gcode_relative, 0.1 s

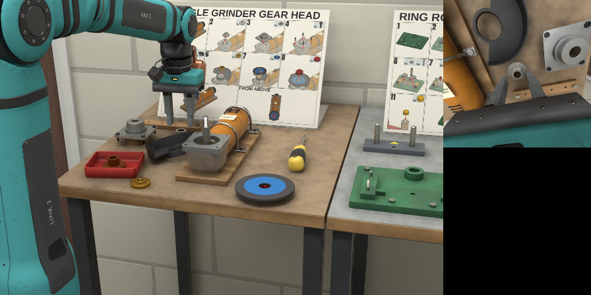R 570 -180 50, 0 0 -100, 26 97 0, 40. Camera -780 -347 532, 92 5 -38, 4 -100 -3

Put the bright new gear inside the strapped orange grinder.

G91 G1 X0.0 Y-0.2 Z-3.7
